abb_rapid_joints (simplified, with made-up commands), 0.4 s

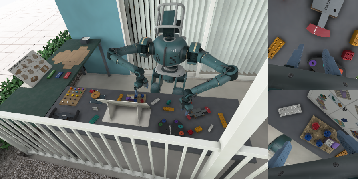R joints 104 40 -110 121 -86 75 14, 367 -132 167, 0 0 -100, 91 -42 0, 110. L joints 97 56 -118 113 85 -68 13, 408 251 92, 0 0 -100, 69 72 0, 46. Torso joints 402. Base. Camera 1179 320 1129, -59 -39 -71, -43 89 -13
T_ROB_R: MoveAbsJ [104.0,39.8,-110.0,121.4,-86.2,75.4,14.1], v10, fine, tool0;
T_ROB_R: g_MoveTo 110.0;
T_ROB_L: MoveAbsJ [97.0,55.7,-117.5,112.8,85.2,-68.2,13.2], v10, fine, tool0;
T_ROB_L: g_MoveTo 45.5;
Set_torso [402.2];
Set_base [0.0,0.0,0.0];

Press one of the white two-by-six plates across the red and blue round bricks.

T_ROB_R: MoveAbsJ [104.0,39.9,-110.0,121.6,-86.2,75.3,14.1], v80, fine, tool0;
T_ROB_L: MoveAbsJ [97.1,55.6,-117.5,112.9,85.1,-68.3,13.4], v80, fine, tool0;
Set_base [7.8,36.9,-1.7];
